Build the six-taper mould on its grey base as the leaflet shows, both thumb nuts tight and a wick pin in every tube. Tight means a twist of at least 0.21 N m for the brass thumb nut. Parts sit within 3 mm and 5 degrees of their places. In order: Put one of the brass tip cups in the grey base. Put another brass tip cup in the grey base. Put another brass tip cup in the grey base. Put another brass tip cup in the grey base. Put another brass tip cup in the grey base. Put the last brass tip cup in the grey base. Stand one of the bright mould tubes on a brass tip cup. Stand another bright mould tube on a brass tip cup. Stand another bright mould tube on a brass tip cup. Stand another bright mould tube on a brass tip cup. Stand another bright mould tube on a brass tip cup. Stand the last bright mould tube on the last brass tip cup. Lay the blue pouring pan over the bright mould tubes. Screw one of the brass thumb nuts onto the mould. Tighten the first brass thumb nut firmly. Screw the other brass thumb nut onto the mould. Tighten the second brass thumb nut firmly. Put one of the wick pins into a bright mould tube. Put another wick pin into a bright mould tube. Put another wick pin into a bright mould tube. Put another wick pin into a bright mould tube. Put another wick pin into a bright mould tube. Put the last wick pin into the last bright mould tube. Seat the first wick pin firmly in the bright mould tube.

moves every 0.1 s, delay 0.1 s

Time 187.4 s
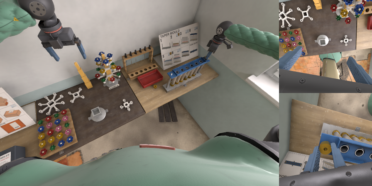C559 R629658429500600500443500418027e673574312 L422596359500600500599500511110e318565291

R499498498500486500500e495499508
R499498498500472500500
R499497500500458500500
R499498499500448500500
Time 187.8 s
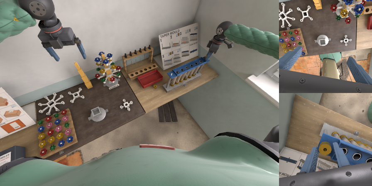C559 R629658429500600500467500406037e673573313 L422596359500600500599500511110e318565291

R499498499500444500500
R499498499500444500500e495499508
R499498499500444500500
R499497499500444500500
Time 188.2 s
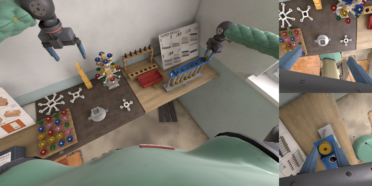C559 R629658430500600500545500411037e673572313 L422596359500600500599500511110e318565291

R499498498500443500500
R499498499500444500500e495501507
R499498499500444500500
R499497499500444500500
